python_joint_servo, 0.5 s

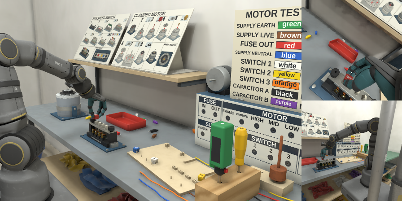R joints 41 -14 71 120 4 28 34, 418 230 107, 0 20 -98, 100 -1 0, 12, tips 13 24 104, 20 49 105, 5 50 104. Torso joints 412. Base. Camera -135 -810 442, 61 76 -23, 78 -63 0
arm.servo_j([0.721, -0.246, 1.231, 2.099, 0.074, 0.481, 0.601])
arm.gripper.move(0.012)
arm.move_thumb(0.013, 0.024, 0.104)
arm.move_index(0.020, 0.049, 0.105)
arm.move_middle(0.005, 0.050, 0.104)
torso.move(0.412)
base.move(0.000, 0.000, 0.000)

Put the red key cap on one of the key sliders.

arm.servo_j([0.778, -0.259, 1.291, 2.113, 0.070, 0.450, 0.665])
arm.gripper.move(0.000)
arm.move_thumb(0.015, 0.038, 0.100)
arm.move_index(0.019, 0.042, 0.103)
arm.move_middle(0.005, 0.045, 0.103)
